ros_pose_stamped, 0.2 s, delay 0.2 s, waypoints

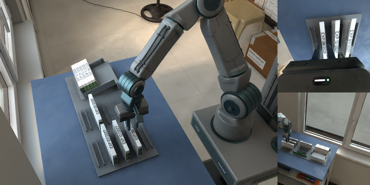R 451 -95 116, 0 -1 -100, 100 5 0, 22. Base. Camera 648 541 976, -23 -66 -71, -94 34 0
pose: {position: {x: 0.4514, y: -0.0948, z: 0.1156}, orientation: {x: 0.690, y: 0.724, z: -0.004, w: 0.006}}
gripper: {position: 0.0217}
base: {forward: 0.0000, left: 0.0000, turn_left: 0.000}

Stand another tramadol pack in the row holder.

pose: {position: {x: 0.4515, y: -0.0948, z: 0.0877}, orientation: {x: 0.690, y: 0.724, z: -0.001, w: 0.005}}
gripper: {position: 0.0327}
base: {forward: -0.0001, left: 0.0000, turn_left: -0.001}
